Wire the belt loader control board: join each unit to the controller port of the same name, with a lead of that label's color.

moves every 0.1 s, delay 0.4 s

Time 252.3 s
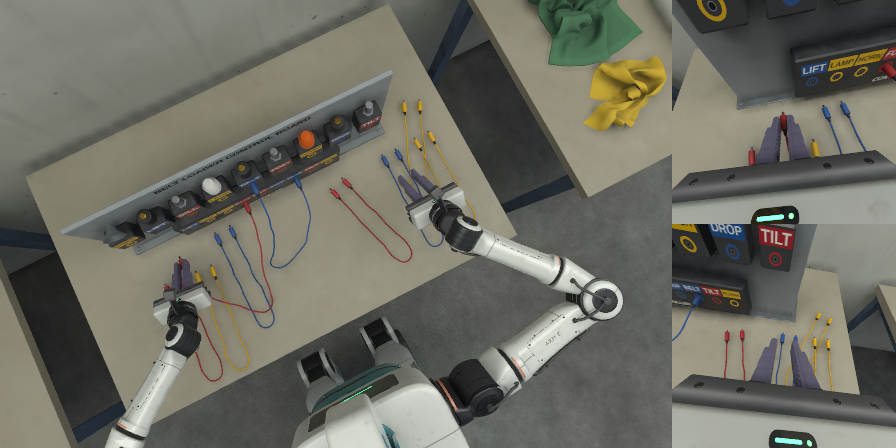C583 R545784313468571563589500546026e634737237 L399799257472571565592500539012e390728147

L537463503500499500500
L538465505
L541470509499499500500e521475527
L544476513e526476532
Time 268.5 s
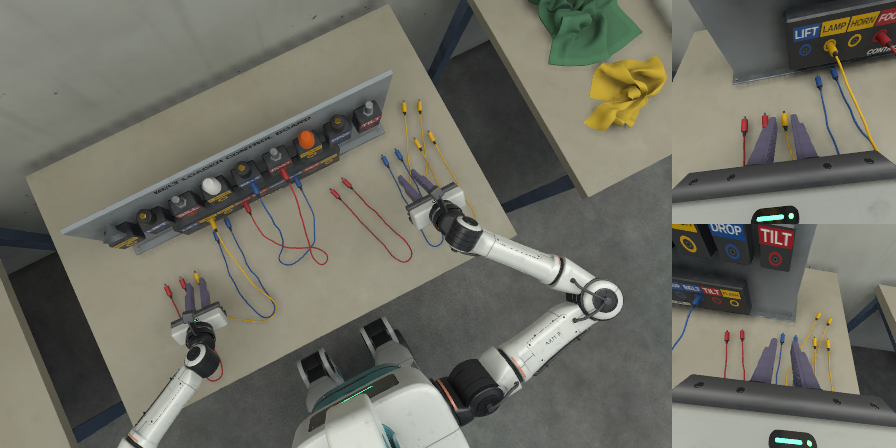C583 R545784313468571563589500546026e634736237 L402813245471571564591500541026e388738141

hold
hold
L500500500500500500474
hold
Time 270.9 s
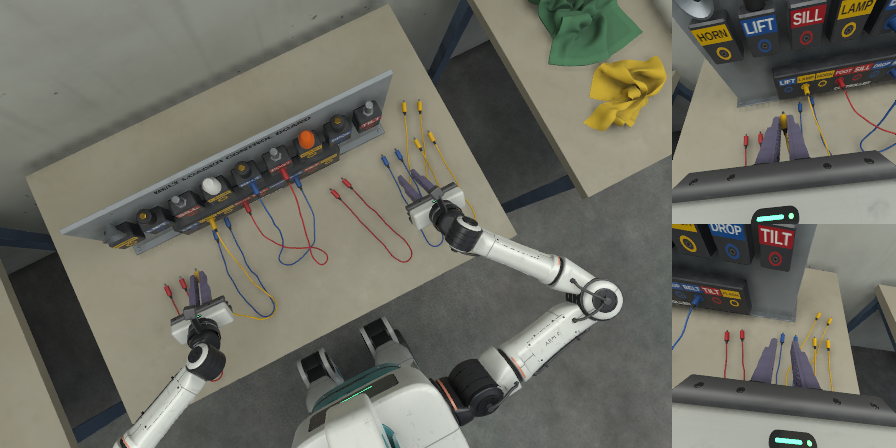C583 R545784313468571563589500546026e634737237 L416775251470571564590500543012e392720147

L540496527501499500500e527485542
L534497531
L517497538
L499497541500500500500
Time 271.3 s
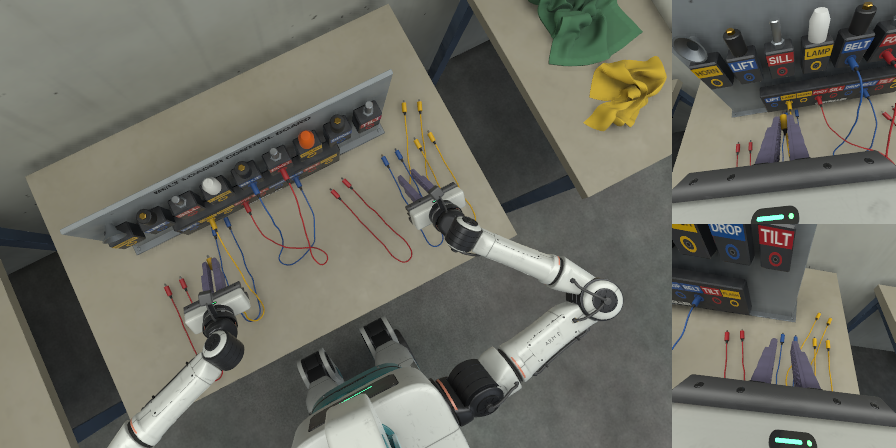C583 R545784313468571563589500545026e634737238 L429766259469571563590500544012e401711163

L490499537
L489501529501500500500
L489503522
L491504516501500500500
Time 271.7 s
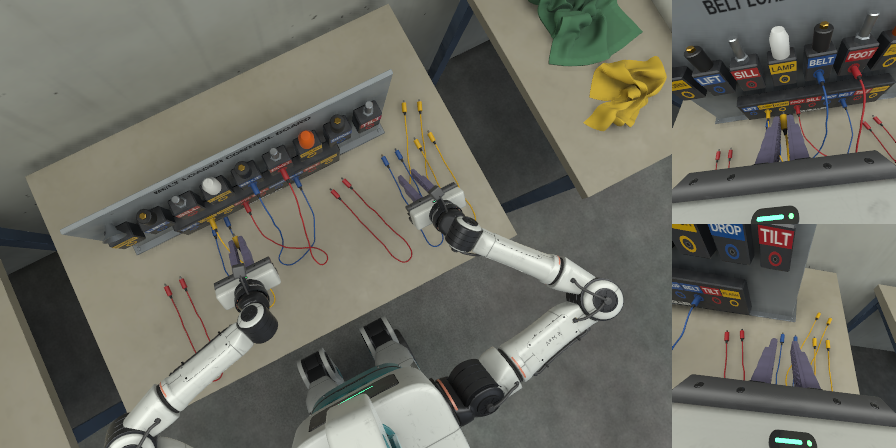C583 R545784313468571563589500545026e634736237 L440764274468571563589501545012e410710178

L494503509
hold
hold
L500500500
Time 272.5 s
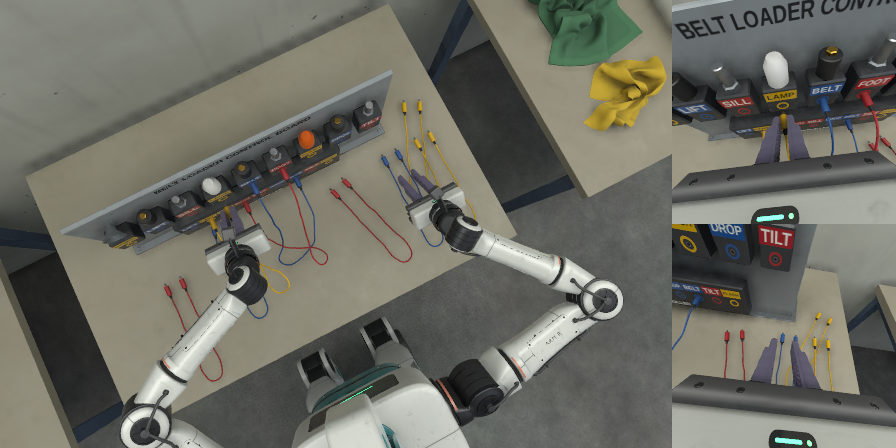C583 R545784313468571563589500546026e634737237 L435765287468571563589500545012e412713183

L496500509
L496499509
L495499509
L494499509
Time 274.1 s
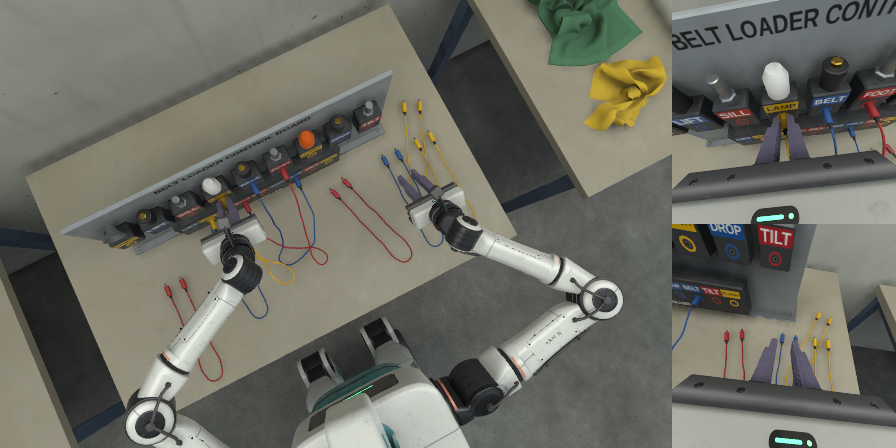C583 R545784314468571563589500546026e634737237 L432766292468571563589500545012e414714186

L500500499500500500500
hold
hold
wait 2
L500500500
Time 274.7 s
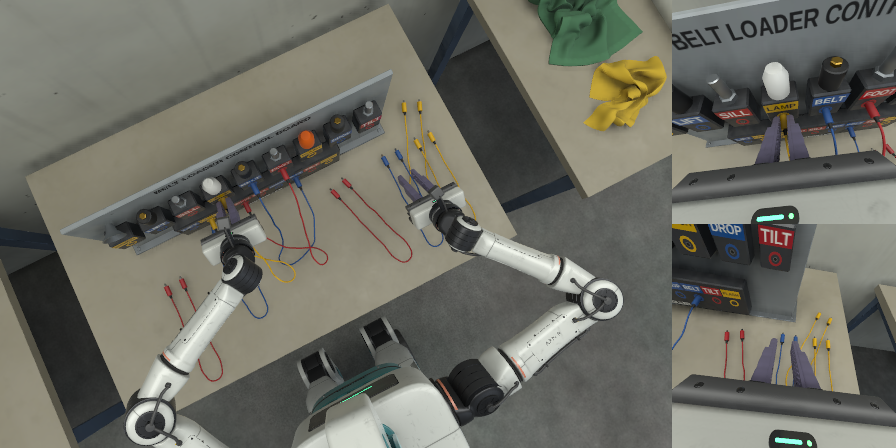C583 R545784313468571563589500546026e634737237 L432766292468571563589500545012e414714185

hold
hold
hold
L500500500500500500514
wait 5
L502497496
L506489487
L510484476500499500480
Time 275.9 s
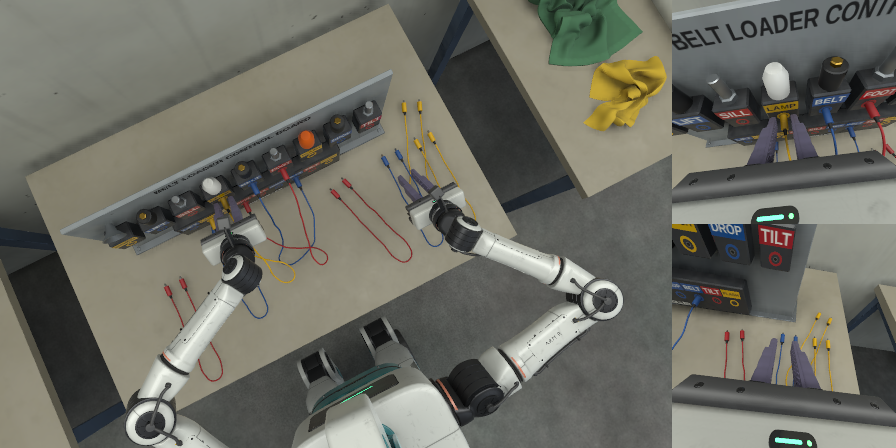C583 R545784313468571563589500546026e634737237 L432766292468571563589500545026e414714186

L514489466
L515499459500500500500
L511508455
L500512455499501500500e482497473
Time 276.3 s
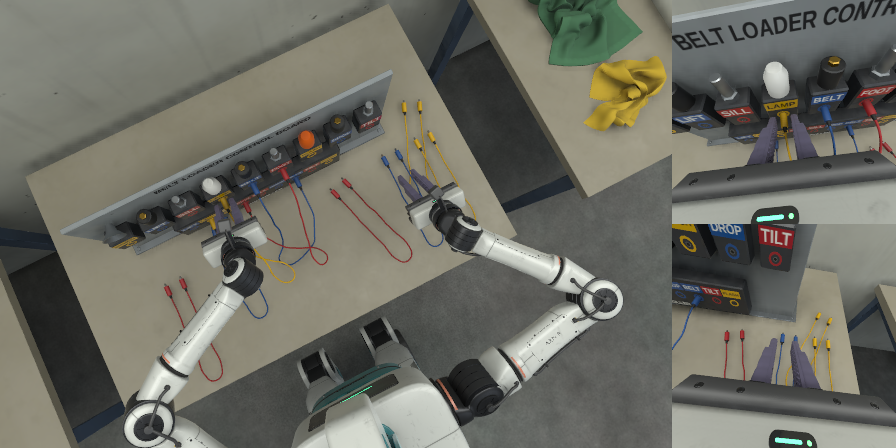C583 R545784314468571563589500546026e634737237 L434763288468571563589500545026e413711183

L481510461
L466507468
L457509474
L458517481499501500500
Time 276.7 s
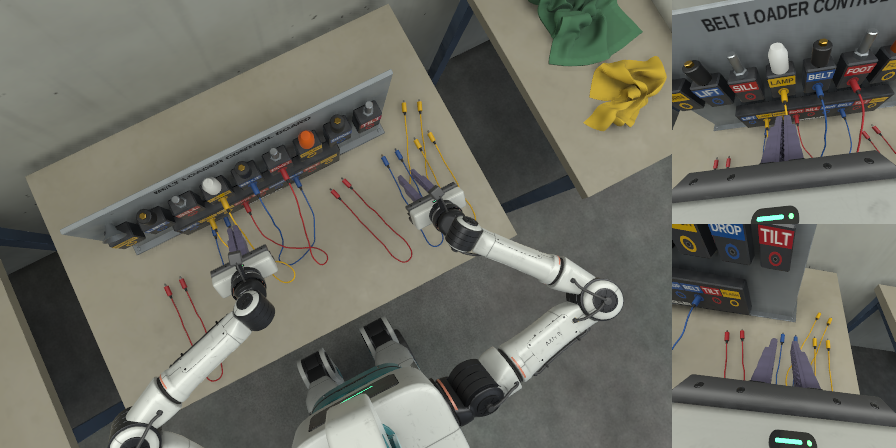C583 R545784313468571563589500546026e634737237 L440763270468570564589500545003e407709173

L466530490e484520475
L476541498e490520490
L485548504e494520502
L490548509500500500500
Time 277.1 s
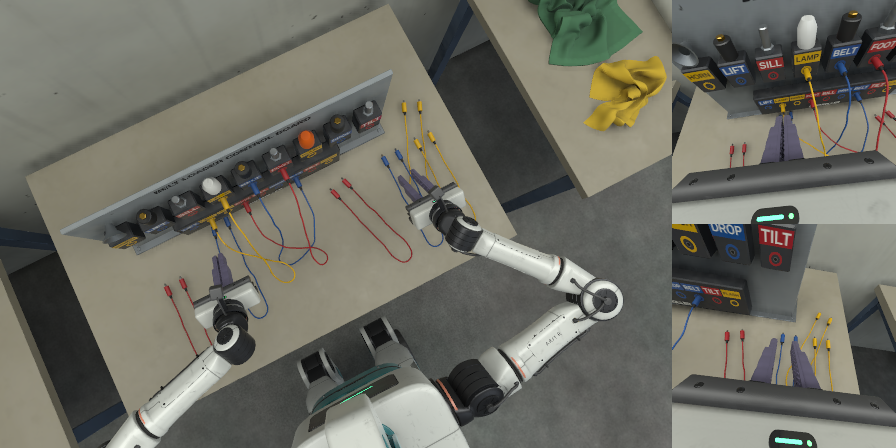C583 R545784313468571563589500546026e634737237 L425767257469570564590500544003e396716155

L491544513
L491540516
L491538519
L492535521e504514518
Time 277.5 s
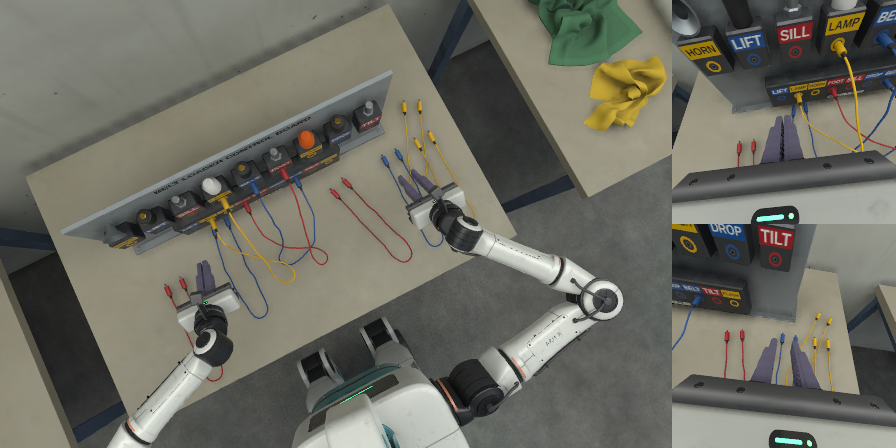C583 R545784313468571563589500546026e634737237 L415785257469571563590500543003e393725155

L495532521e506514520
L500525519e506512518
L509515515e507508517
L514506510500501500523e508504516
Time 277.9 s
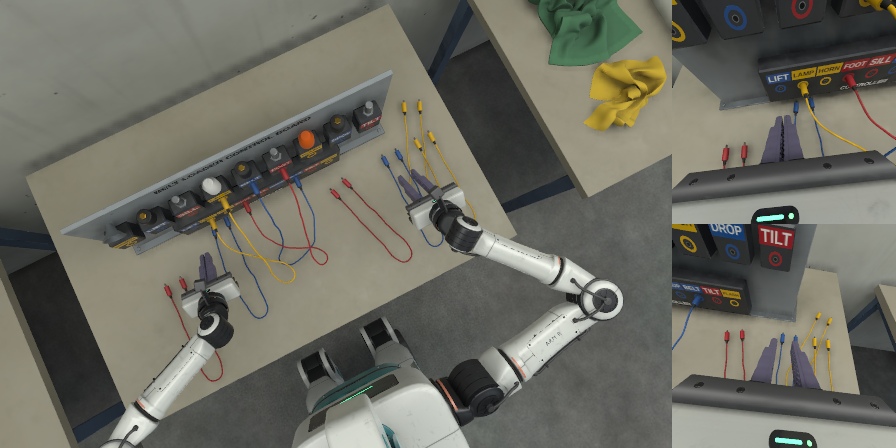C583 R545784313468571563589500546026e634737237 L411803264469571563590500543003e394733162

L511501505
L505500502
hold
hold
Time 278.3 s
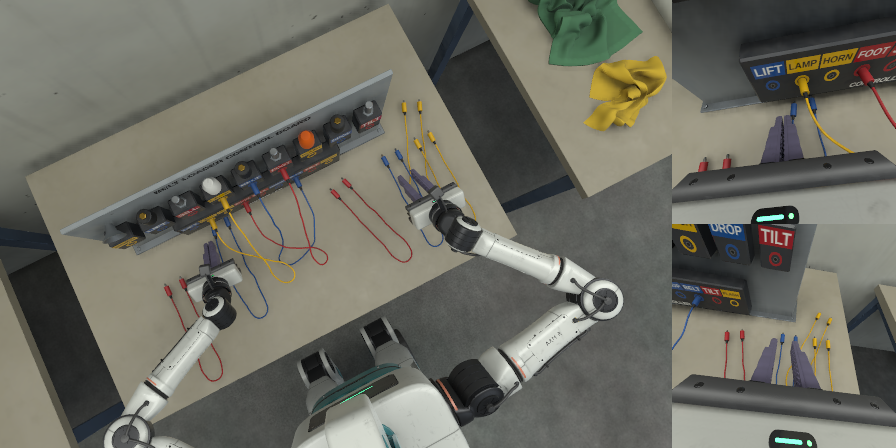C583 R545784313468571563589500546026e634736237 L413812272470571564590500543003e397736170

hold
hold
hold
L497501508500499500500
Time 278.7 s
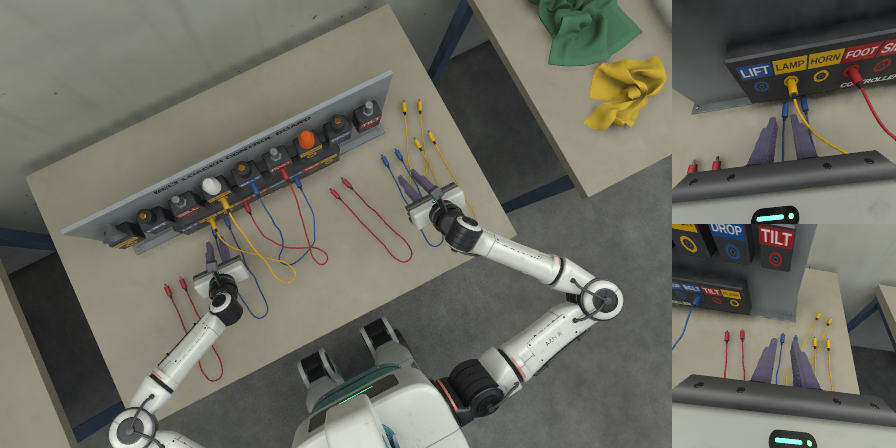C583 R545784313468571563589500546026e634736237 L415812273470571564590500543026e397737171

L494503517
L493506520500499500500
L494507518501498500500
L495510512
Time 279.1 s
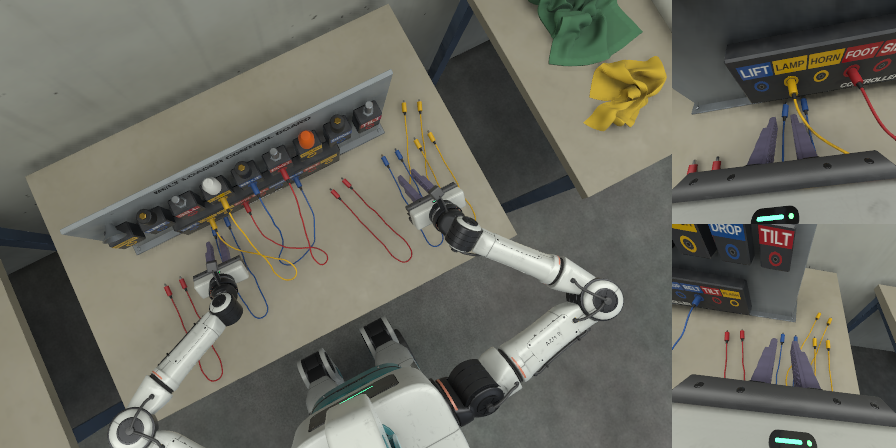C583 R545784313468571563589500546026e634736237 L415812273470571564590500543026e397737172

L496512507
L497508503500500500500e502503503
L499503501e502499503
Le500498500
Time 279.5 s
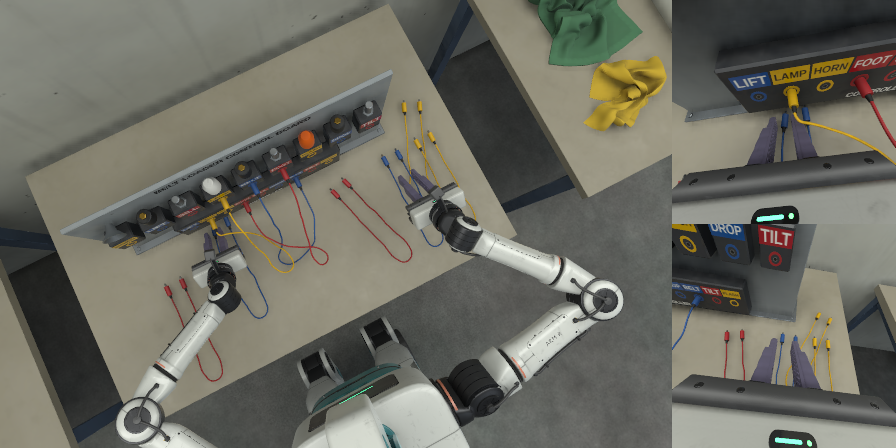C583 R545784313468571563589500546026e634736237 L412816281468571563589500545026e400740177

L500500500500500500474
L500501500
hold
hold
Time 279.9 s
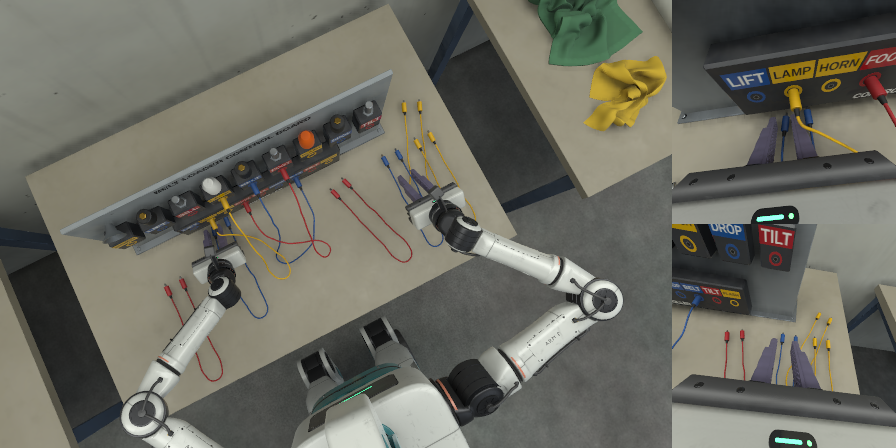C583 R545784313468571563589500546026e634736237 L411818282468571563589500545026e401740178

hold
hold
hold
hold
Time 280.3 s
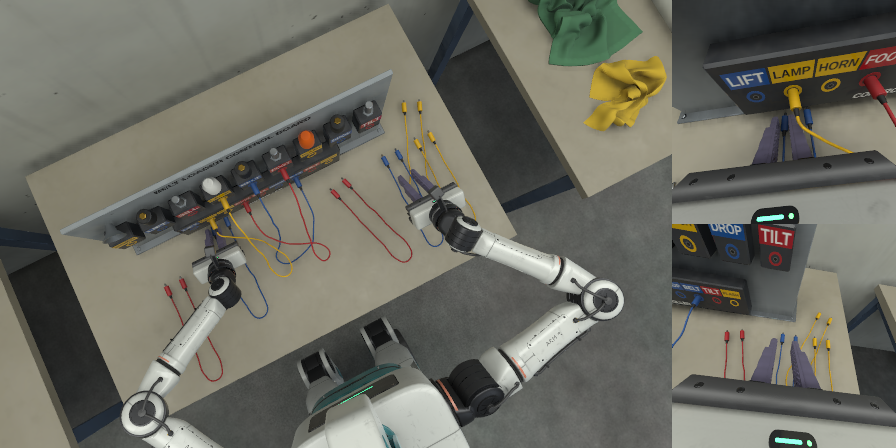C583 R545784313468571563589500546026e634736237 L411818282468571563589500545012e401741178

hold
L500498498
L500490492
L498481484
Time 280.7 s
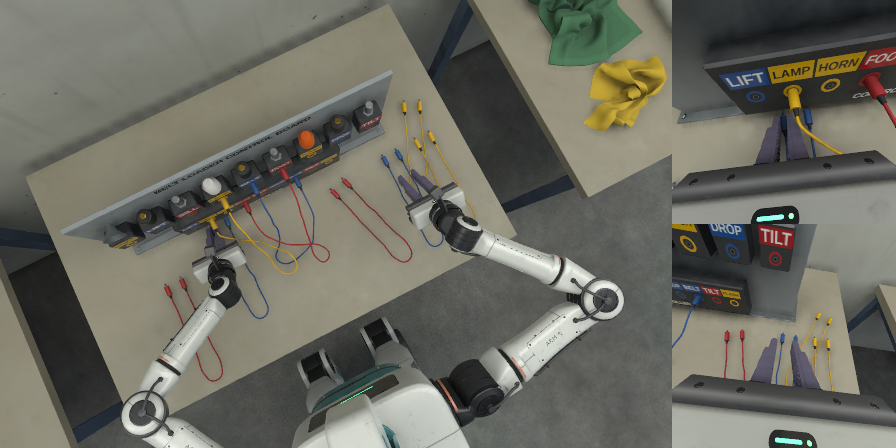C583 R545784313468571563589500546026e634736237 L411818282468571563589500545012e401741178

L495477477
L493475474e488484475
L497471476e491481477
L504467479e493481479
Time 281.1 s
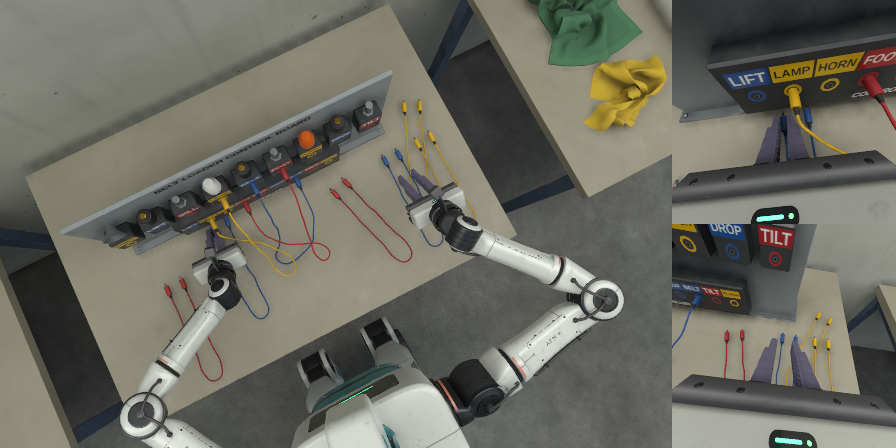C583 R545784314468571563589500546026e634736237 L412815279468570563589500545012e399738174

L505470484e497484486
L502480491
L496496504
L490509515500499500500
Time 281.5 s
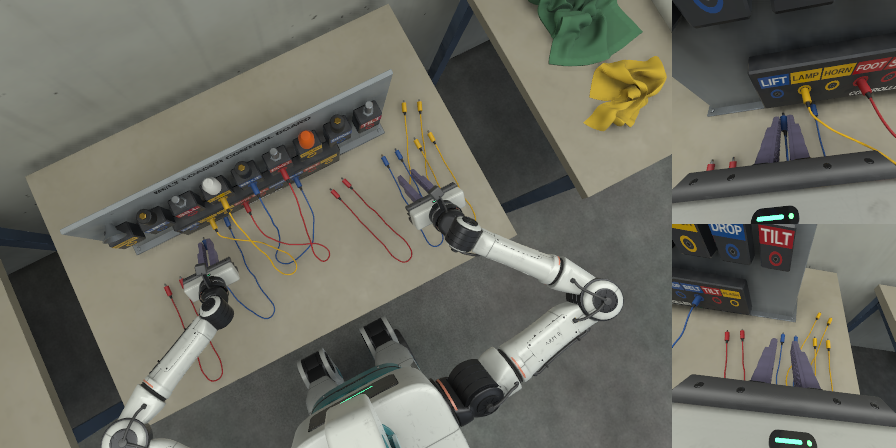C583 R545784313468571563589500546026e634737237 L410803269468570564589500545014e394731164

L490512519
L492507517
L495503510
hold
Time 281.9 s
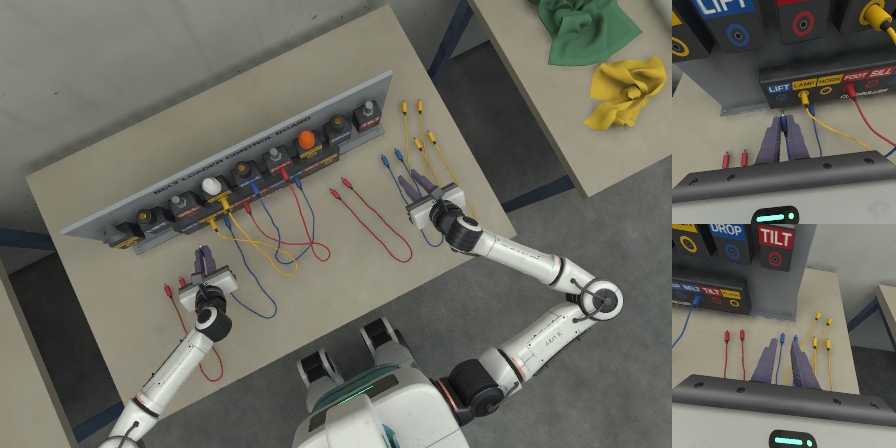C583 R545784313468571563589500546026e634737237 L409798268468571563589500545013e395730163

hold
hold
L498500505
L495500511
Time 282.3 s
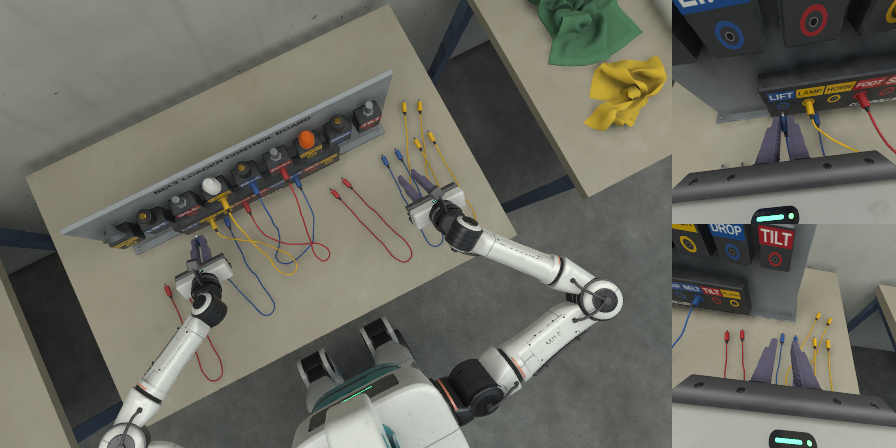C583 R545784313468571563589500546026e634737237 L407800273468571563589500546013e396731166

L494500513
L495500511
L497499507
hold
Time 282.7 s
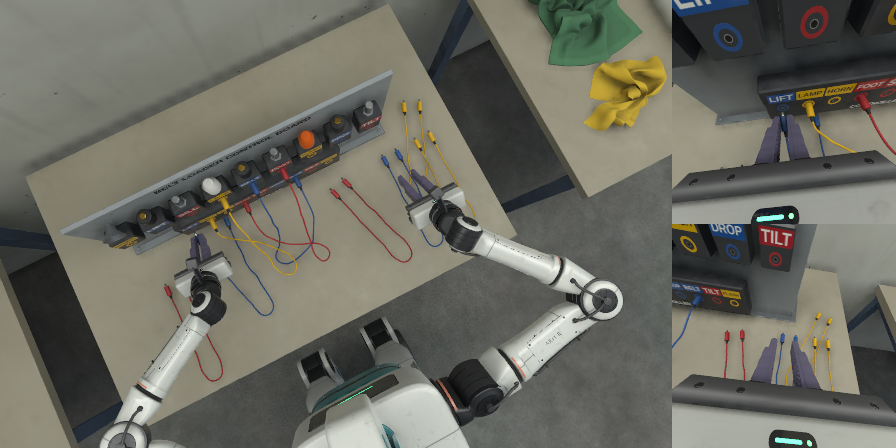C583 R545784313468571563589500546026e634737237 L406800275468571563589500546013e396731168

hold
L502498496e498496495
L507499485
L511504473
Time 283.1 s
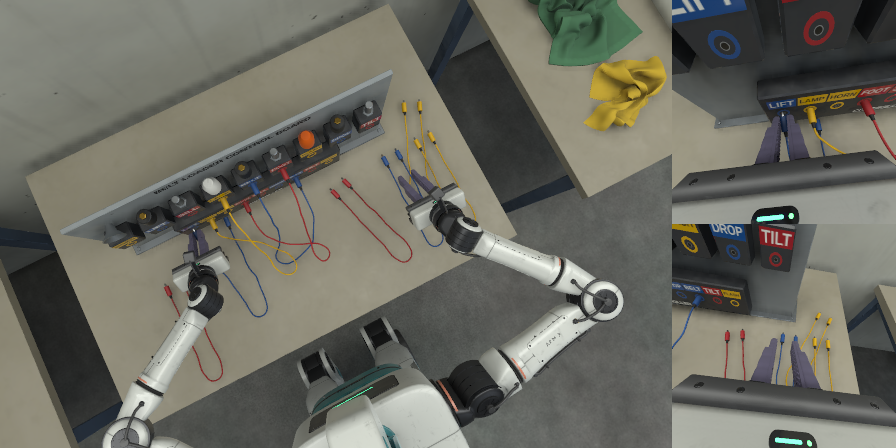C583 R545784313468571563589500546026e634737237 L405800277468572562589500546013e397732169

L512506469
L510511468
L508516471e494506486
L504519481e497506493
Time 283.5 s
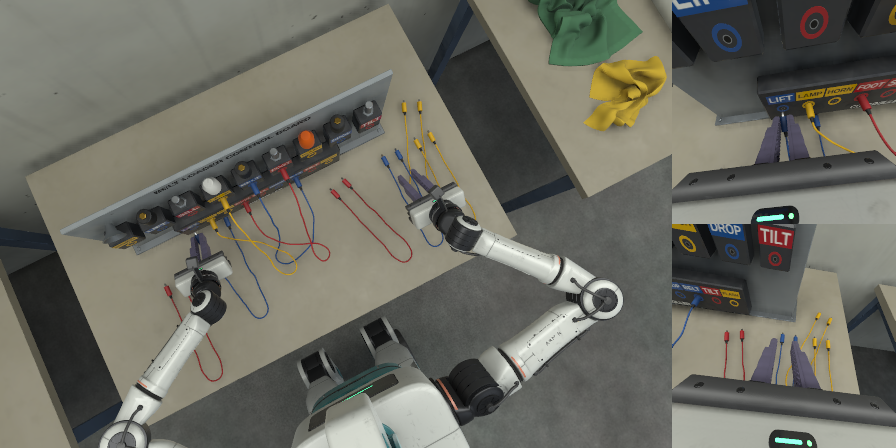C583 R545784314468571563589500546026e634736237 L408801271468570563589500545012e395731165

L500519493
L498519502
L497518507
L496517508
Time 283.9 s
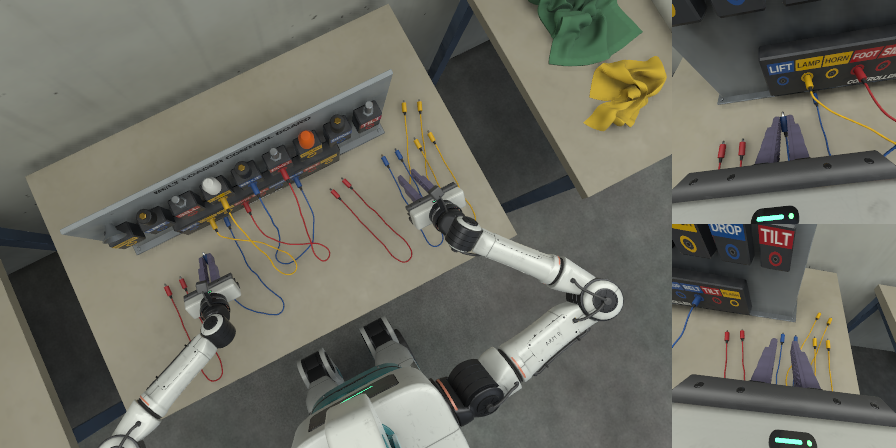C583 R545784313468571563589500546026e634737237 L411807259468570563589500546012e392734159

L497514507
L498508504
hold
L500501500
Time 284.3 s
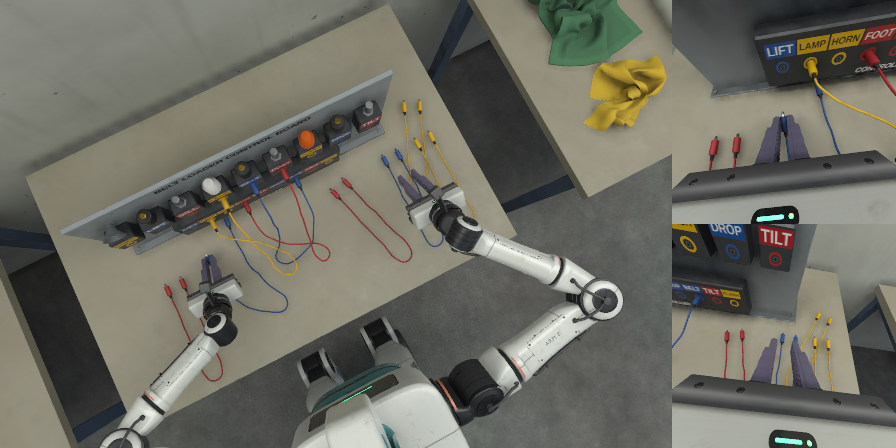C583 R545784313468571563589500546026e634737237 L410815262468571563589500546012e393738161

hold
L500501500500500500514
hold
hold
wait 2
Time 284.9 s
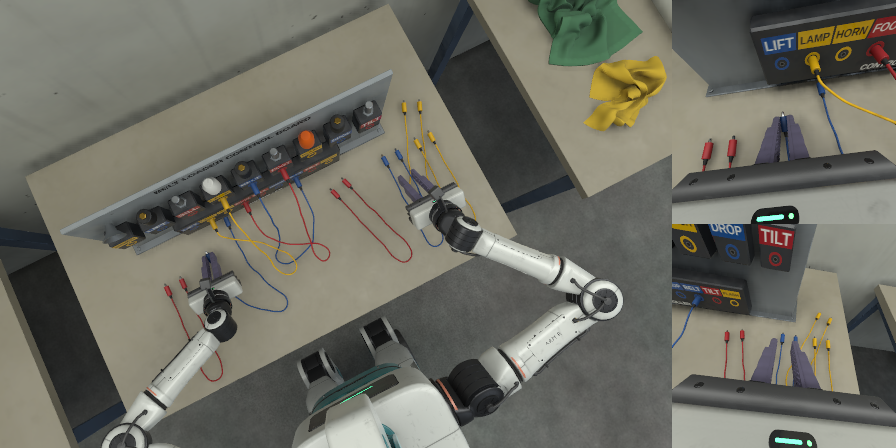C583 R545784313468571563589500546026e634737237 L410816262468571563589500545012e393739162

hold
L498501501500498500500
L497503502500496500500
L497503502500496500500
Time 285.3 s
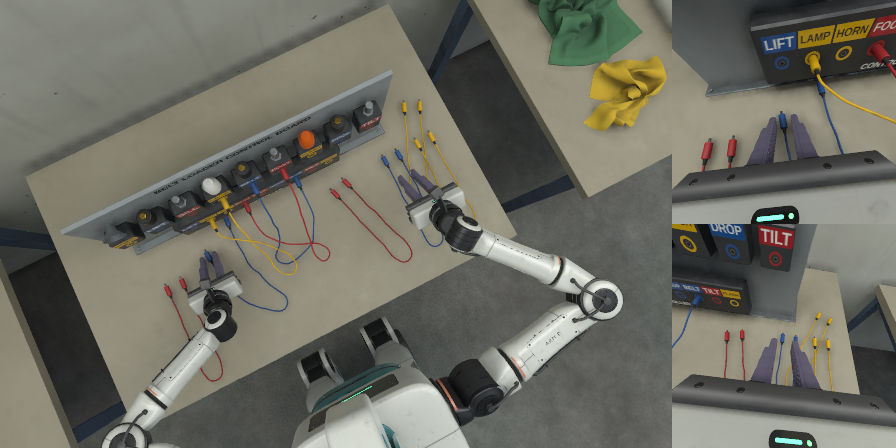C583 R545784313468571563589500546026e634737237 L410817262468571563589500546026e393739162

L497502501500497500500
L498501501
hold
hold
L500500500500500500474
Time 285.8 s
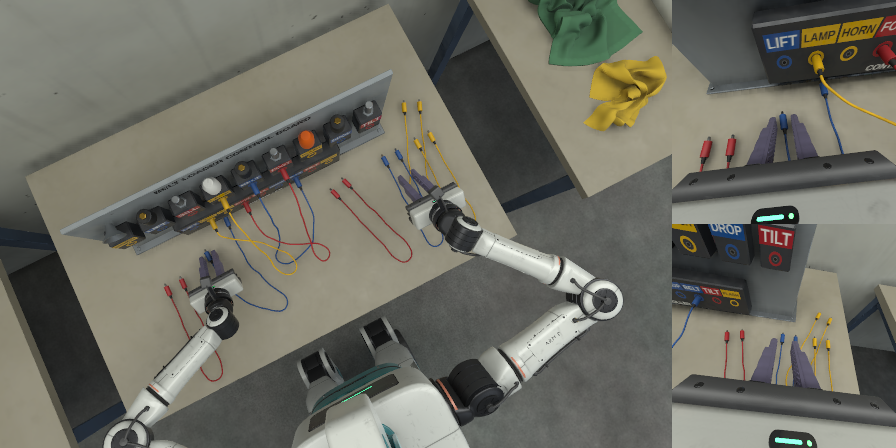C583 R545784313468571563589500546026e634737237 L408818263465571561587500550026e394740164

hold
hold
hold
hold
hold
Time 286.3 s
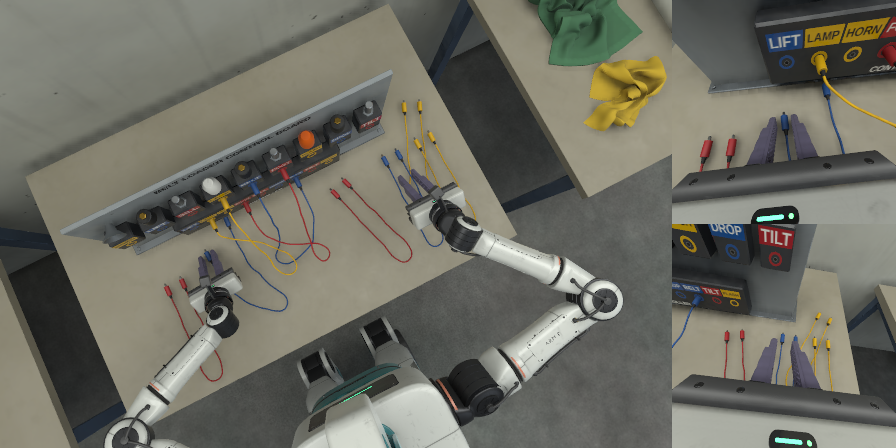C583 R545784313468571563589500546026e634737237 L408818263464571561586500550026e394740164

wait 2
L503491495e499491497
L505481491
L506472492
L505468497500501500500
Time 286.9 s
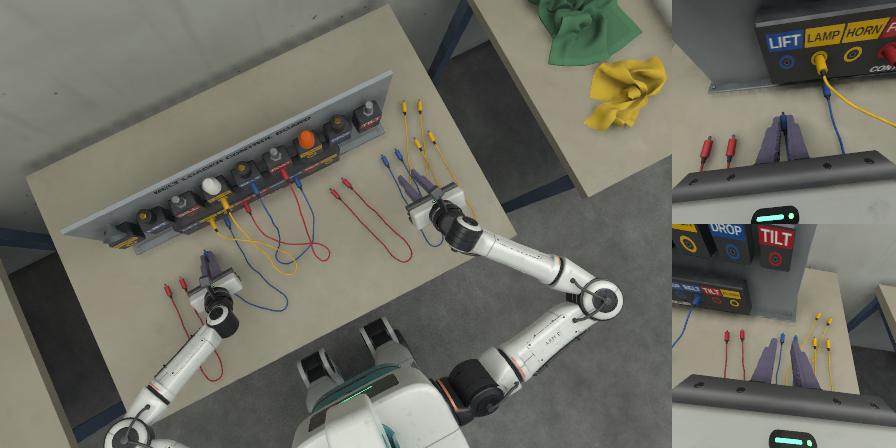C583 R545784313468571563589500546026e634737237 L408818263464571561586500550012e394740164

L502468509499503500500
L499473520499504500500
L496484523500503500500e506490510
L494494521501502500500e506495511
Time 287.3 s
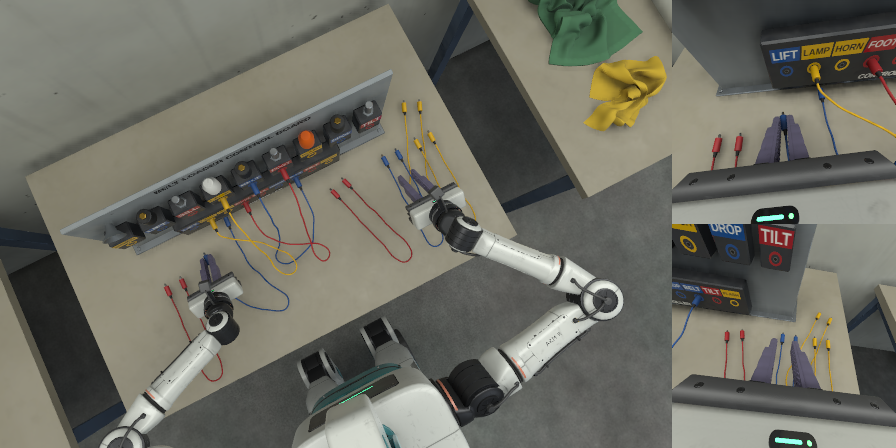C583 R545784313468571563589500546026e634736237 L410807260465570562587500550012e393734161

L492501518
L493503514
L496502508
hold
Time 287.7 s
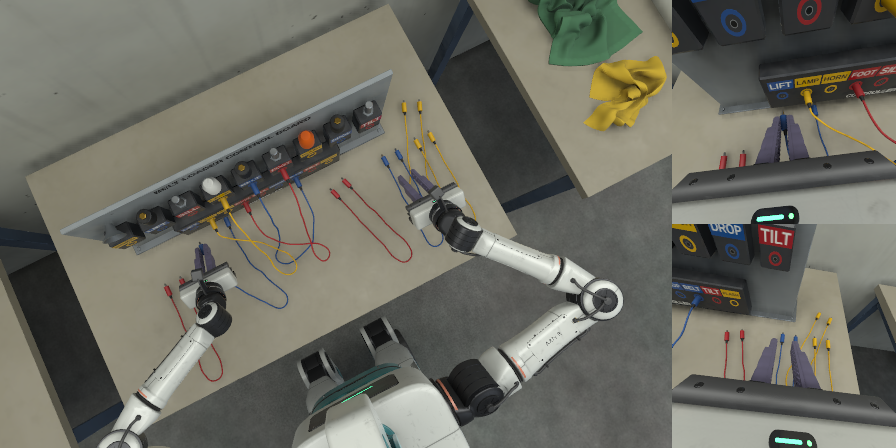C583 R545784313468571563589500546026e634737237 L409799269468571563589500546012e395730164

hold
hold
L498501504
L496500508
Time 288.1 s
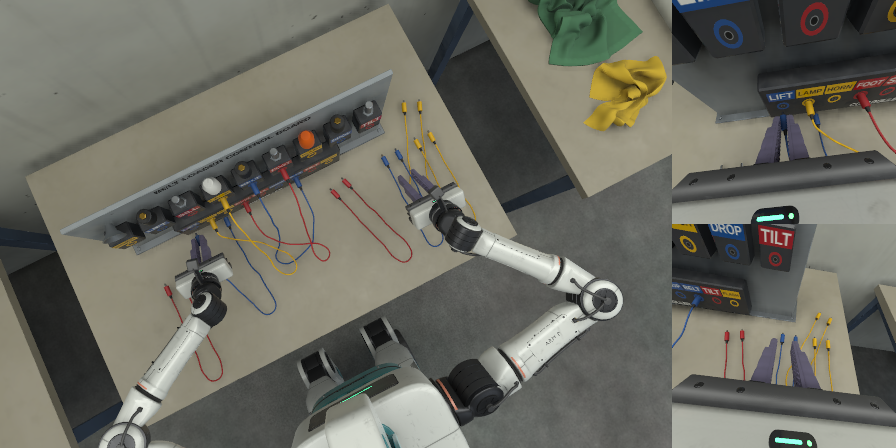C583 R545784313468571563589500546026e634737237 L407800273468571563589500545012e396731166

L496500510
L496500509
L496500509
L494500509
L493500510
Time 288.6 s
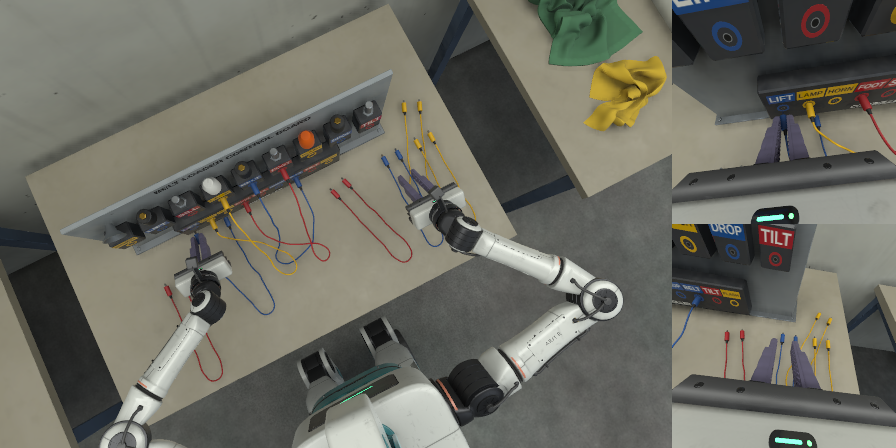C583 R545784313468571563589500546026e634737237 L406800275468571563589500546012e396731168

L493500510
hold
hold
L497500502
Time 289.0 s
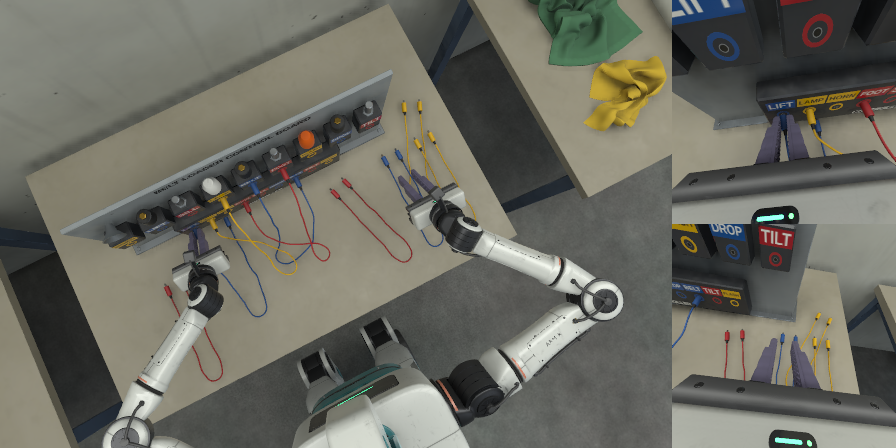C583 R545783313468570563589500546026e634737237 L405800278468571563589500545012e397732170

L499500498
L500500498
L500500498
hold
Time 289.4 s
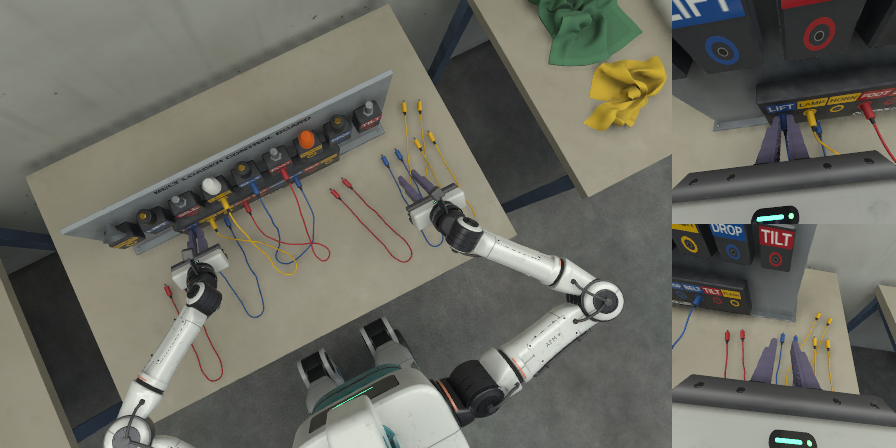C583 R545784313468570563589500546026e634737237 L405800278469572562589500545012e397732170

hold
L500500498500500500514
hold
hold
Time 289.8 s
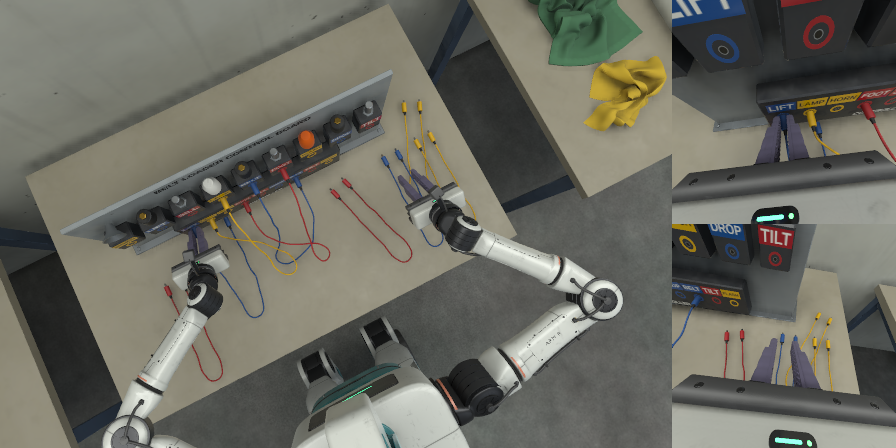C583 R545784314468571563589500546026e634737237 L405800278468570563589500545012e397732169

hold
hold
hold
L502496495
L507488485e497489490
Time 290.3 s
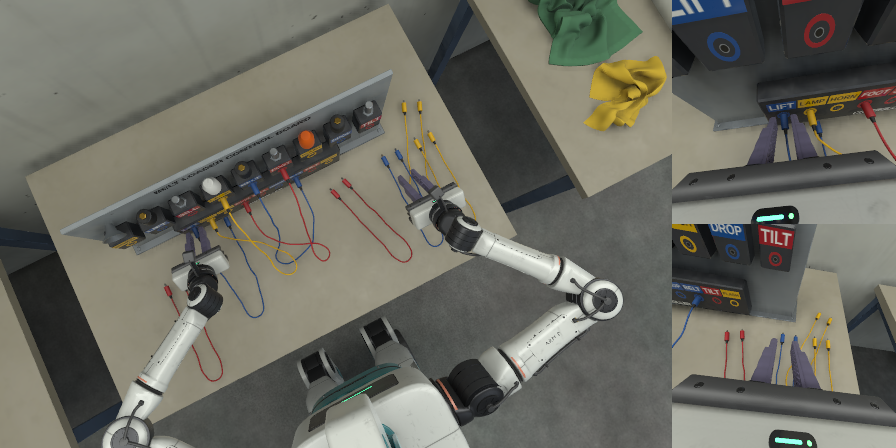C583 R545784313468571563589500546026e634737237 L405800278468570563589500545026e397732169

L515485475
L524490469499500500500
L530497467
L533503468e498498495
L534510476e503500507
